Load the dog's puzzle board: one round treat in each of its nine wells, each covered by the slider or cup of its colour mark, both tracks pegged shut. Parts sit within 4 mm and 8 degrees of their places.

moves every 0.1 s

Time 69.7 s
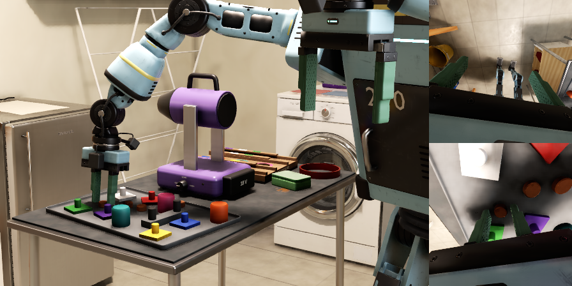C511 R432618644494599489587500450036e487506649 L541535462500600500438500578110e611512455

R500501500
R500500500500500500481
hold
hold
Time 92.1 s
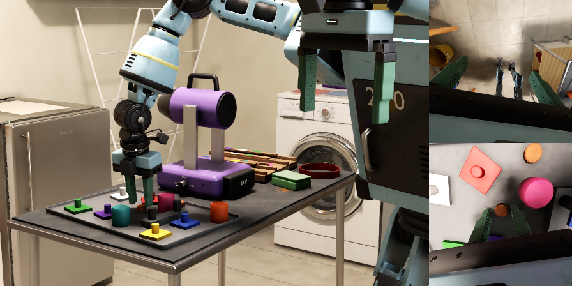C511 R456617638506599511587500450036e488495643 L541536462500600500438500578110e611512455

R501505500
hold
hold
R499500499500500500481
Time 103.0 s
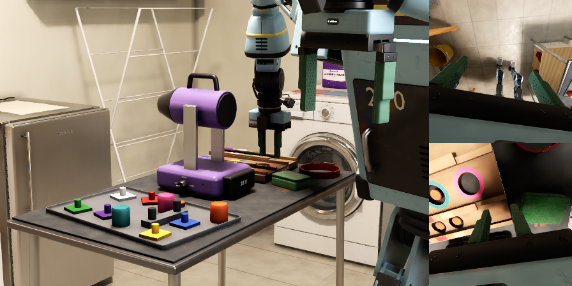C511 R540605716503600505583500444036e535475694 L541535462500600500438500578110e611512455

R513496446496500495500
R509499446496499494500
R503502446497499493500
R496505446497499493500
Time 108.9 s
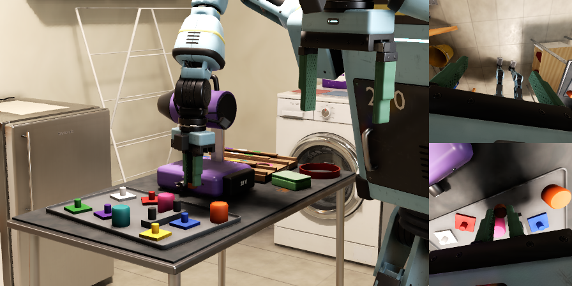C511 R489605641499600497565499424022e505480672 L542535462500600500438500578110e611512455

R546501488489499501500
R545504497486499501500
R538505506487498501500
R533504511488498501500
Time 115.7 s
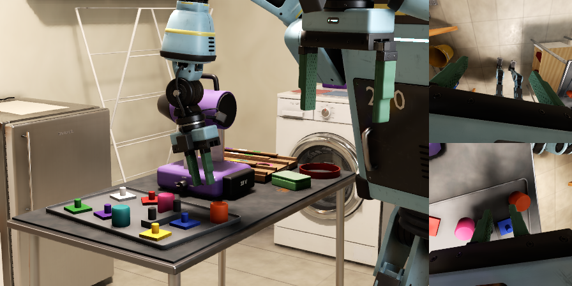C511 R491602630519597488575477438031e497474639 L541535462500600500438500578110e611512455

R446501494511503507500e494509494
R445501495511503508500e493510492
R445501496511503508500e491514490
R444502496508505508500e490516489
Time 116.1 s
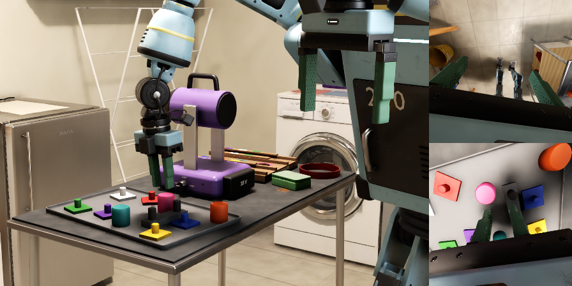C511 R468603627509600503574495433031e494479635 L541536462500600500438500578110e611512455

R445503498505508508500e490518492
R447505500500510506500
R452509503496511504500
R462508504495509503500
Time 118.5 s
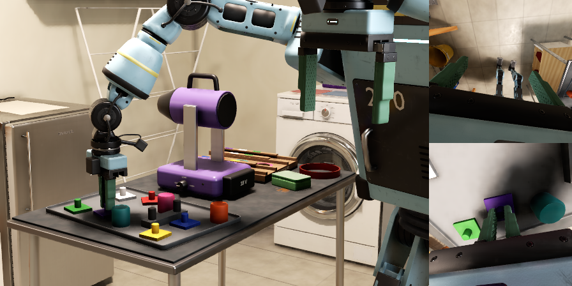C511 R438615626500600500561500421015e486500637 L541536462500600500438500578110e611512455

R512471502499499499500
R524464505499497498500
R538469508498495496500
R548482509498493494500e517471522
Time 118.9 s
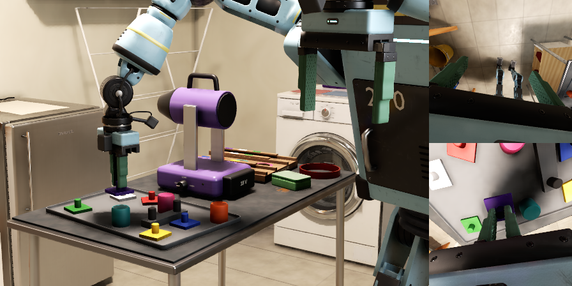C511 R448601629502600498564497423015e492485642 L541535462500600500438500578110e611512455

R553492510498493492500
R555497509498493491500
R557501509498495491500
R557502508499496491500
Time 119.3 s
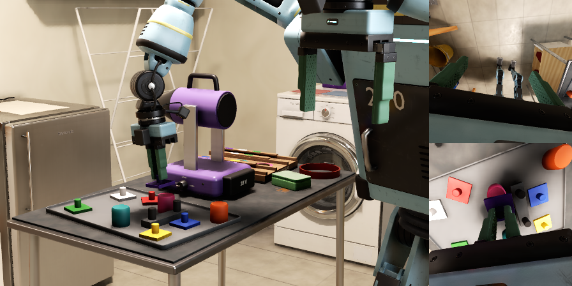C511 R471599633514599496570487430015e497477650 L541536462500600500438500578110e611512455

R557502508501497491500
R556503509501497492500
R555504510501498492500
R555505512501499492500
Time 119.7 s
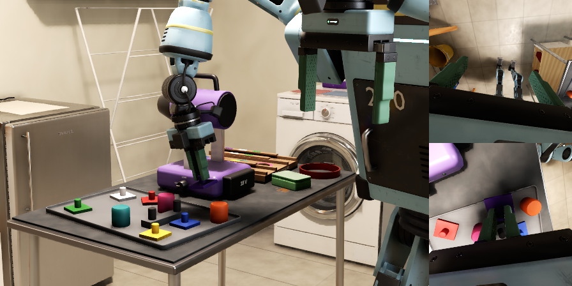C511 R496601638525597498571480433015e500474650 L541536462500600500438500578110e611512455

R554505514501499493500e501499504
R553504517501498494500
R551504520500498494500
R551504523500499494500
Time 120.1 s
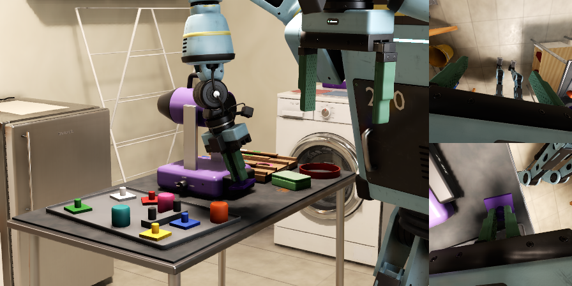C511 R518603646534594500570474434015e500475652 L541536462500600500438500578110e611512455

R548503527500499495500
R546501532500499496500
R542500535500499497500
R539499538500498497500
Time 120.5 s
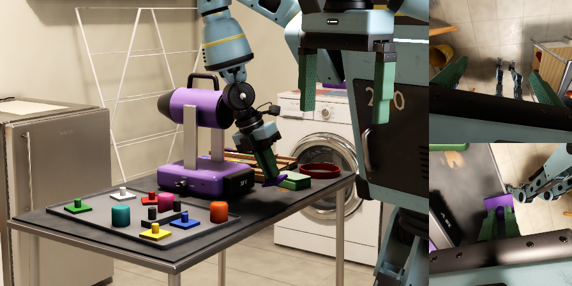C511 R538604660540592500570470435015e500478659 L541536462500600500438500578110e611512455

R535497541500497498500
R532495545500497500500
R526493548501497502500
R522491550501497503500
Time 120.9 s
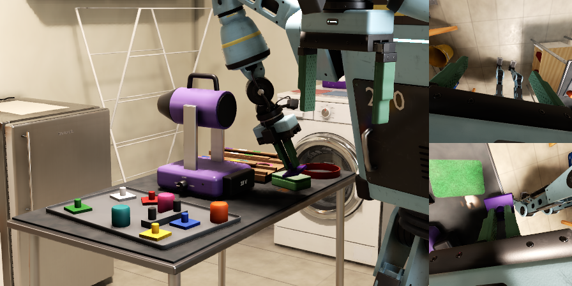C511 R551602679540592501572469438015e507478672 L541536462500600500438500578110e611512455

R517490551501496504500
R513489553501496506500
R507490554502496508500
R503492554502496509500
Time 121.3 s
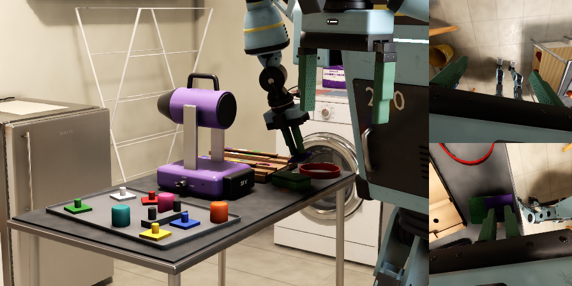C511 R556598701531595504578477442015e529470687 L541535462500600500438500578110e611512455

R500495554502496510500
R497498555502496510500
R495502555503496510500
R493506555504497510500
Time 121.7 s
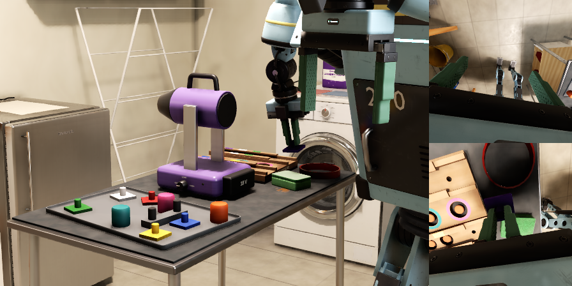C511 R555597725516598508584490446015e555470697 L541535462500600500438500578110e611512455

R492509553504497508500
R492511549503497506500
R493510538
R494508525502499501500
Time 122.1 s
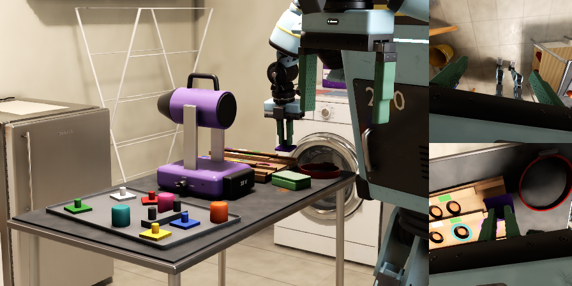C511 R552601745506599511586500449015e567481705 L541535462500600500438500578110e611512455

R496505512
R498501504
Re506501501
hold
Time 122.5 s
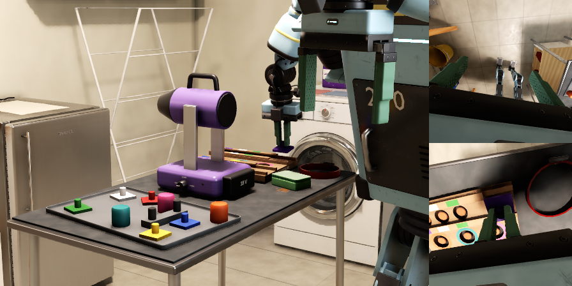C511 R551603749506599513586501450015e568483706 L541536462500600500438500578110e611512455

hold
R500509500
R500517500
R500516500500500501500
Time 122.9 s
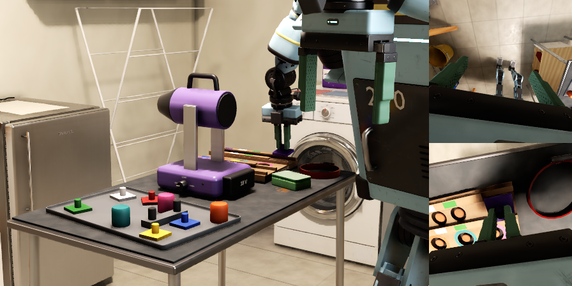C511 R551606749506599512586501450015e567486708 L541536462500600500438500578110e611512455

R500511500
R500505498500500500500
R498502497
R498501498497500501500
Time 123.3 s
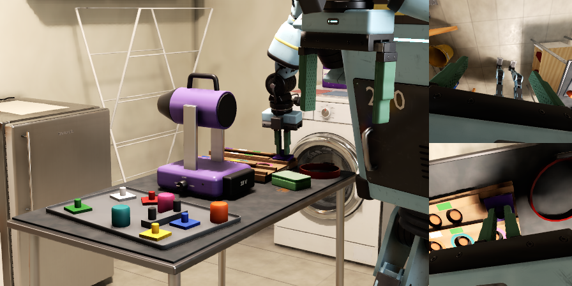C511 R551609748506599512586501450015e566488708 L541535462500600500438500578110e611512455

R499502500495500503500
R500503500493500505500
R501504500493500505500
R501504500495500503500
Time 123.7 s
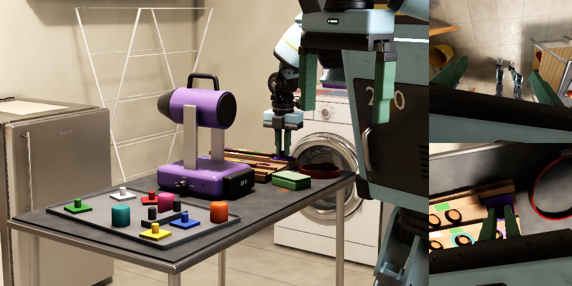C511 R551610748500600503586501450015e576493710 L541535462500600500438500578110e611512455

R500504500497500502500
hold
R500501500499500500500
hold
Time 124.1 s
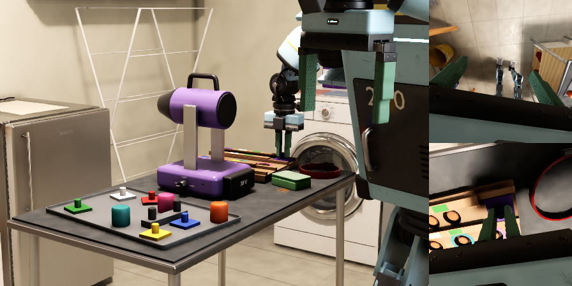C511 R551612748499600500586501450015e578495710 L541535462500600500438500578110e611512455

hold
R500500500500500500510
R500500500500500500506
hold
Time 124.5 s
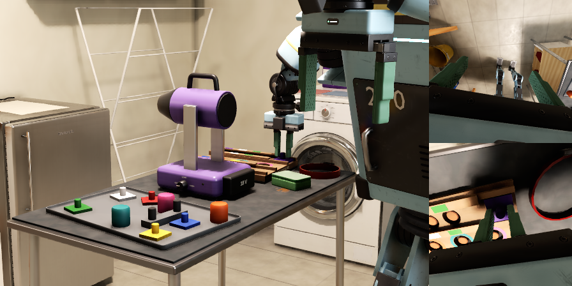C511 R551612748499600500586501450022e578495710 L541536462500600500438500578110e611512455

hold
R499500501
R495500504
R488500508501500500500
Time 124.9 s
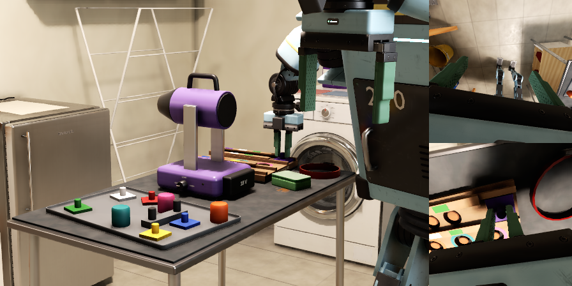C511 R550612749499600500586501450021e578496710 L541536462500600500438500578110e611512455

R478500513
R469500517501500499500
R465500520502500499500
R464499521502500499500
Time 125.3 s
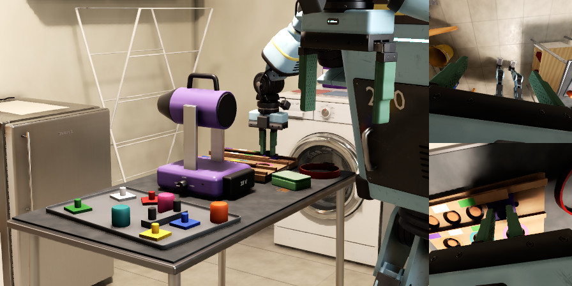C511 R538611756500600502586501450021e568500712 L541536462500600500438500578110e611512455

R465499522502500499500
R464500522502500499500e473521502
R464500522502500499500e473523501
R465500521502500499500e472524500
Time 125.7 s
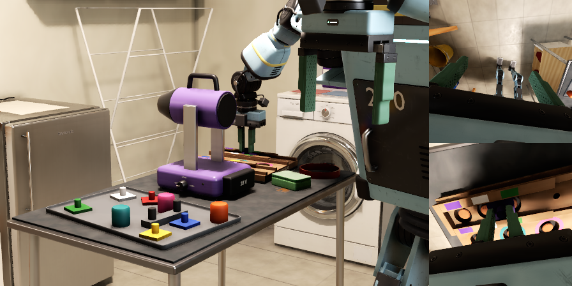C511 R523611765501600504586501449021e557509713 L541536462500600500438500578110e611512455

R466500521502500499500e470527498
R467500520502500499500e469531495
R474500515502500499500e477529495
R483499510e485521495
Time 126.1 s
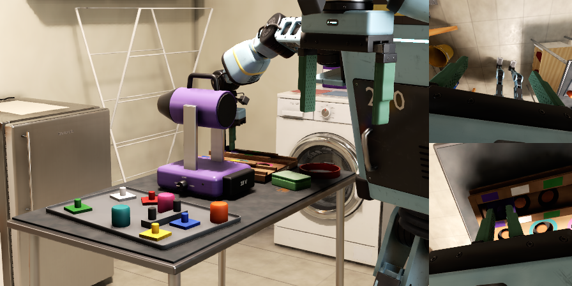C511 R509611772503600506586500450021e545521711 L541536462500600500438500578110e611512455

R493499506e493511497
R498500502501500500500e499504500
hold
hold
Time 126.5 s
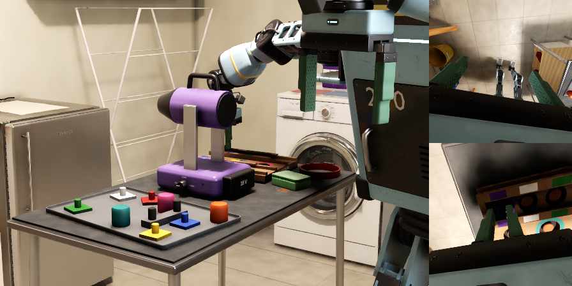C511 R507611774503600507586501449021e543524711 L541536462500600500438500578110e611512455

R501492500
R503485497e512483504
R511488488500501501500e524473506
R517494479
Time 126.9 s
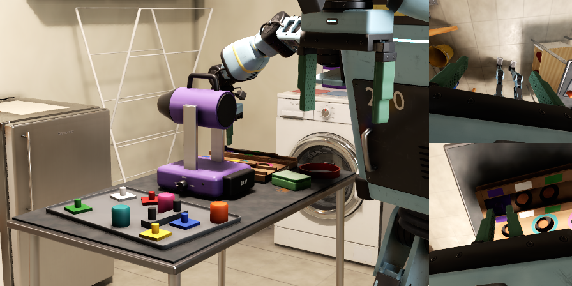C511 R509607772503600507586501449021e548517712 L541535462500600500438500578110e611512455

R520496474499501502509
R523499467
R528502459498501502500
R530502454498502503500e531468495
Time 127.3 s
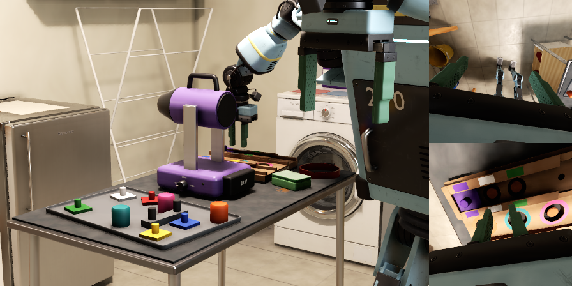C511 R519606758500600507585503448030e560502712 L541535462500600500438500578110e611512455

R529501452497502503500
R528500451497502502500
R527500451497502501500
R525500451497502500500e505475490
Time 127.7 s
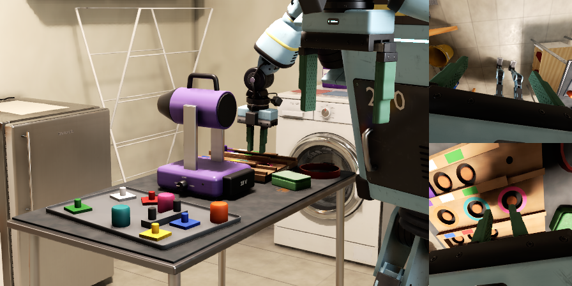C511 R532606737497600504584505445030e568488708 L541536462500600500438500578110e611512455

R524500449496502499500e499477490
R521500448496502499500e490478490
R518500447496503499500e480480489
R513500447495503498500
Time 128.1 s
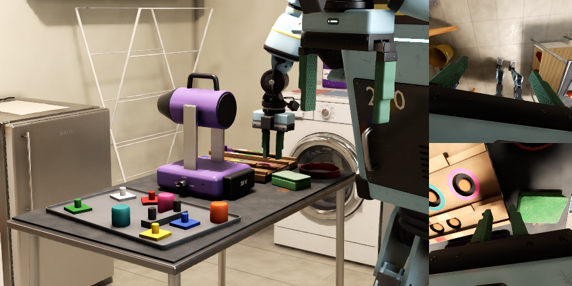C511 R541606715498600499581501442030e564478704 L541535462500600500438500578110e611512455

R510501445495502498500
R504502445495502498500
R499503444494503497500
R493504445494504497500
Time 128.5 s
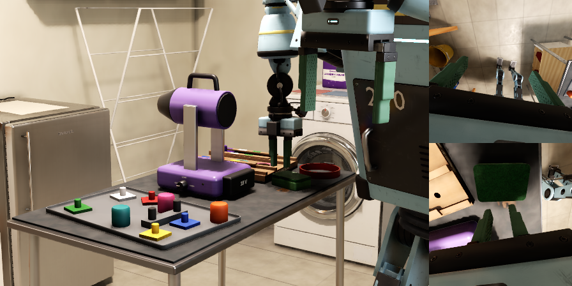C511 R543607691502600492579494439030e539475696 L541536462500600500438500578110e611512455

R488505447494504497500
R481506449494503497500
R475505451495503497500
R471503454496503497500
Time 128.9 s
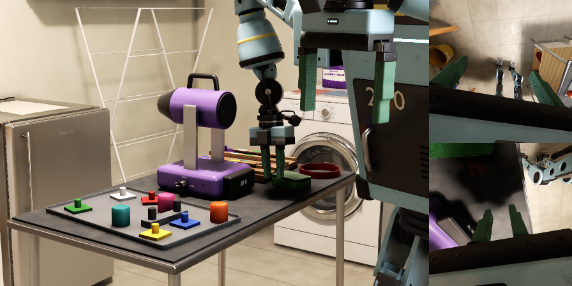C511 R536609669506599484575485436030e519479686 L541535462500600500438500578110e611512455

R467502455497503497500
R463499459499504498500
R461497460501504498500
R458494464502504499500
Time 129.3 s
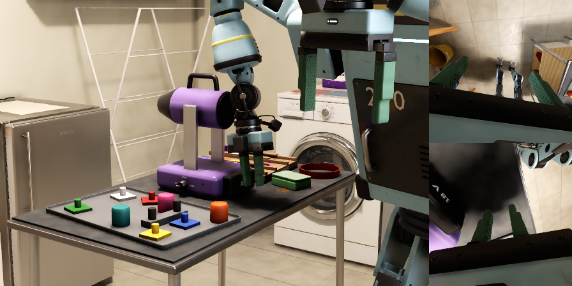C511 R521609650509598483571481432030e506479671 L541535462500600500438501578110e611512455

R456493469503504500500
R451492477505504501500
R448493484507504501500
R447494494507503501500
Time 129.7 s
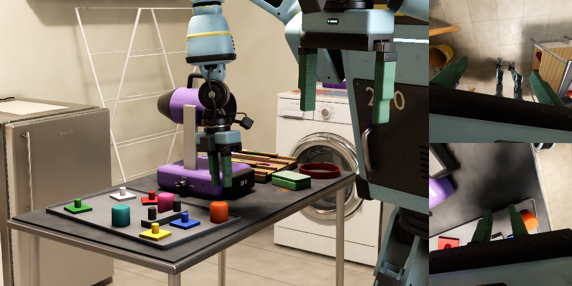C511 R501605639508599490567487426030e500474651 L541535462500600500438500578110e611512455

R446496504506503502500e495499479
R447498513506503502500e495505492
R448500519505502502500e493510497
R449502522504501503500e493512502
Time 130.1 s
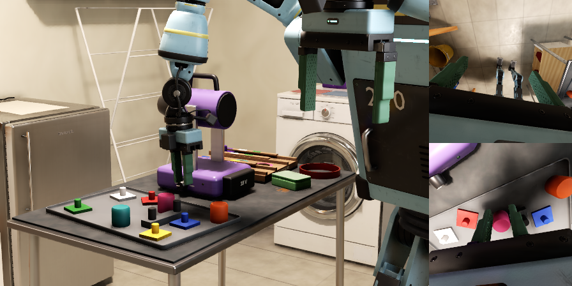C511 R478604643506600498564495423030e497476645 L541535462500600500438500578110e611512455

R450503526503501503500
R452503528502502503500
R453502528501501503500
R456504528500501503500
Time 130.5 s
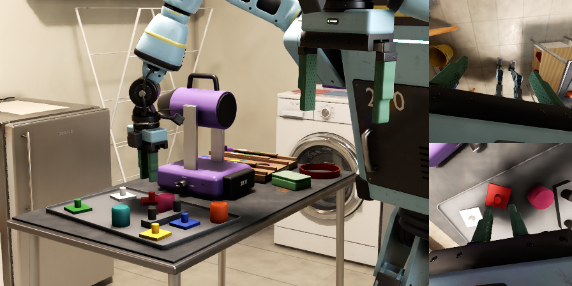C511 R457605654502600501562500422030e494484650 L541535462500600500438500578110e611512455

R457504527
R467503522499501502500
R478502515
R489501508
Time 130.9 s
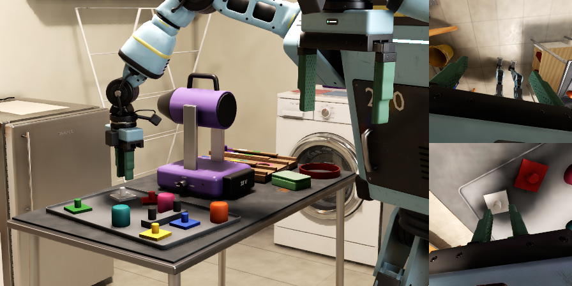C511 R442607663500600500562500421030e492493656 L541536462500600500438500578110e611512455

hold
hold
hold
R499509500
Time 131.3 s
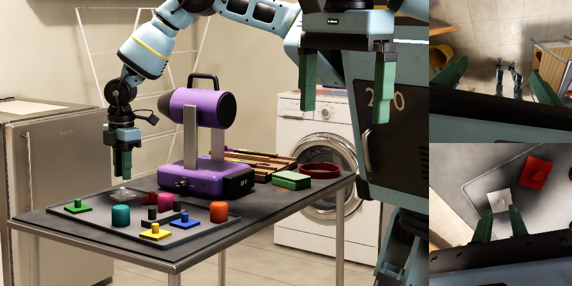C511 R441607664499600500562500421030e492494656 L541536462500600500438500578110e611512455

R499517500
R500519500
R500516499
R500511499
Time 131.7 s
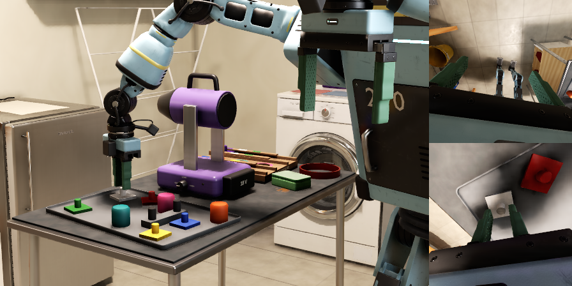C511 R441614663499600500562500421030e490500656 L541536462500600500438500578110e611512455

R500507500
R500504500
hold
hold
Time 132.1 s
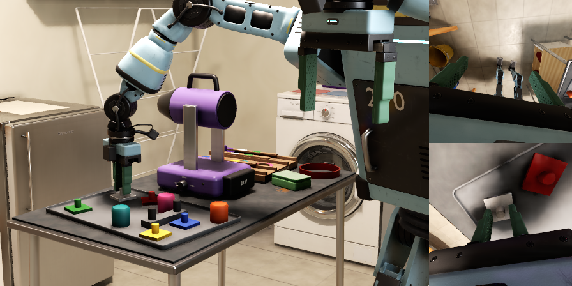C511 R441616663499600500561500421030e489501656 L541535462500600500438500578110e611512455

R500500500500500500479
hold
hold
hold
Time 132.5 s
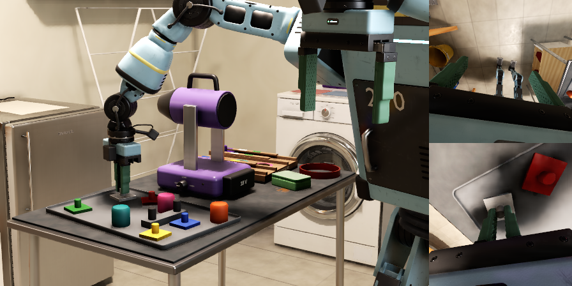C511 R441616663499600500561500421015e489501656 L541535462500600500438500578110e611512455

R500499500
R500491500
R502481499
R511470493
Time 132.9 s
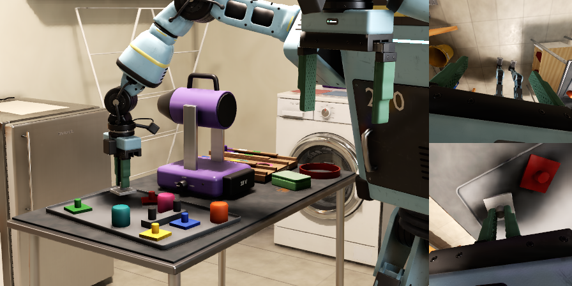C511 R442611663499600500561500421015e490498656 L541535462500600500438500578110e611512455

R521464487500500498500
R533471479500499497500
R542484473500499496500
R548494472500499494500
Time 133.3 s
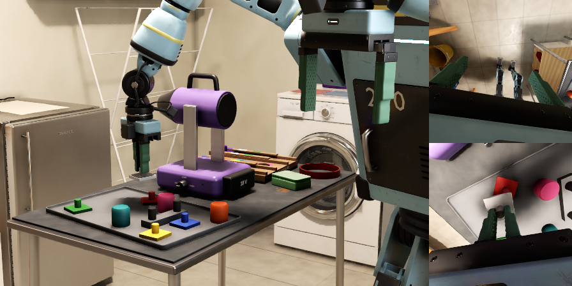C511 R457600654503600500562498422015e496481651 L541536462500600500438500578110e611512455

R549498473500499492500e506482486
R551500475499499491500e505487489
R552500477498500491500
R554502482498500491500
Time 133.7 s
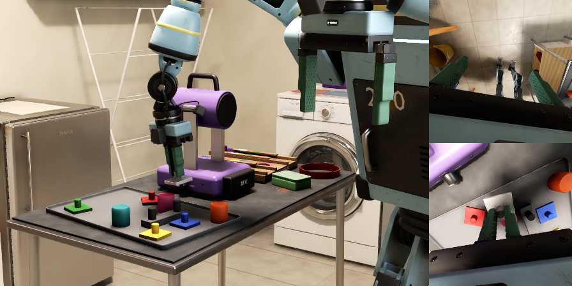C511 R480601644516599499562489422015e498475645 L541536462501600500438500578110e611512455

R555501485498499491500
R556502491498498490500
R557503496498498490500
R557504502498499491500
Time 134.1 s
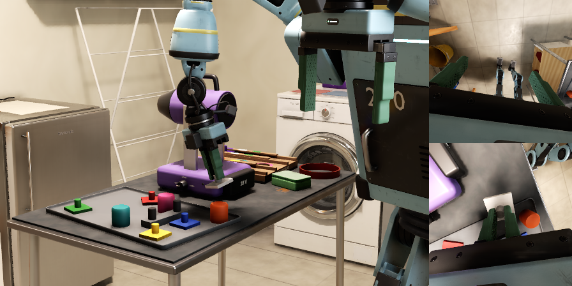C511 R505602641529596497562479424015e499473644 L541536462500600500438500578110e611512455

R556504507498499492500
R555504513498498492500
R553503518498497493500
R550503524499497494500
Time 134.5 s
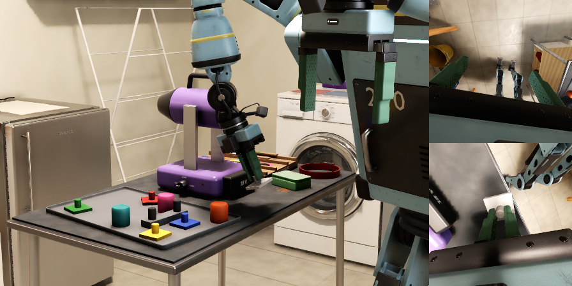C511 R528603648539592495561470427015e499476650 L541536462500600500438500578110e611512455

R547502529499497495500
R543500534499497496500
R539499539499496498500
R535498543499496499500
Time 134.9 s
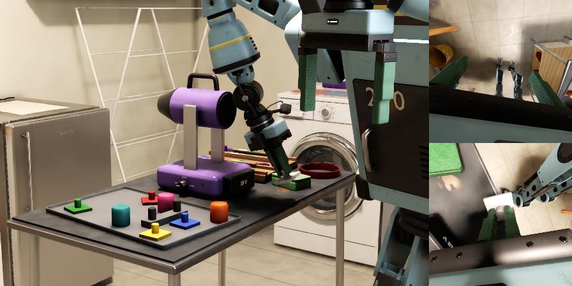C511 R546604664543590496564466431015e501480662 L541536462500600500438500578110e611512455

R530496546499495500500
R524494549500494502500
R519492551501494504500
R514490553501494506500
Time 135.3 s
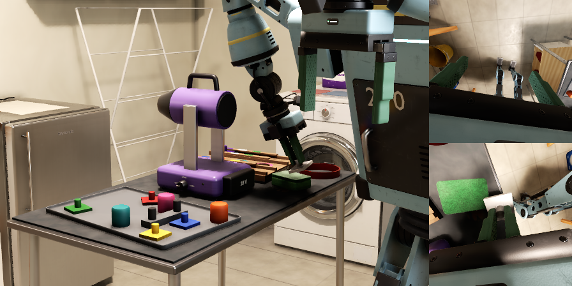C511 R555601686540592498570469436015e512477677 L541536462500600500438500578110e611512455

R510490554502494508500e550480530
R505491556502494510500e555481528
R501492556502495510500e555486523
R498495556503495510500e555492521
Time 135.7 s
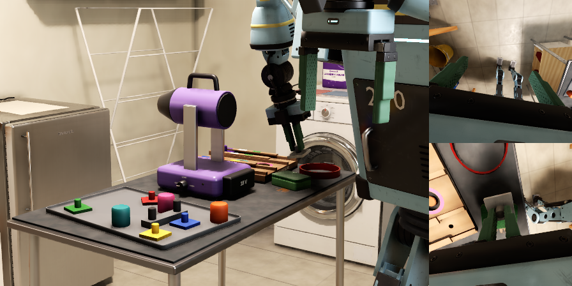C511 R557597710526597503579481442015e535470690 L541536462500600500438500578110e611512455

R496499556504495511500
R494503556504495511500
R492506556504496510500
R491509554504496508500
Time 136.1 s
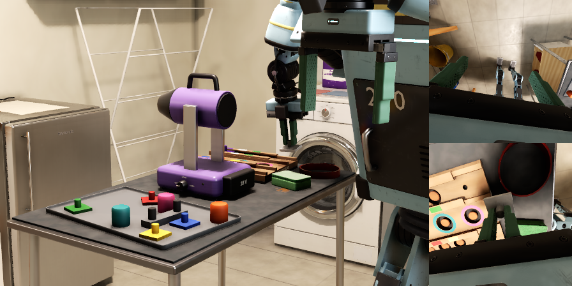C511 R554599734510599509585496447015e557473699 L541535462500600500438500578110e611512455

R491511550504497505500
R493510538503498503500
R495507524
R497503512
